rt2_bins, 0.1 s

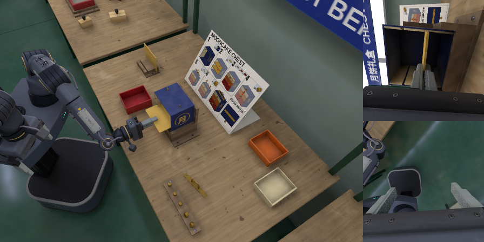R 406 -311 343, 0 0 -100, 0 -100 0, 110. L 664 29 106, 76 64 0, 0 0 -100, 3. Base. Camera 886 -587 1023, -9 56 -82, 99 17 0

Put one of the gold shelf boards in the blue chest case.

0 128 128 128 128 128 128 0 136 135 128 128 128 128 255 128 128 128
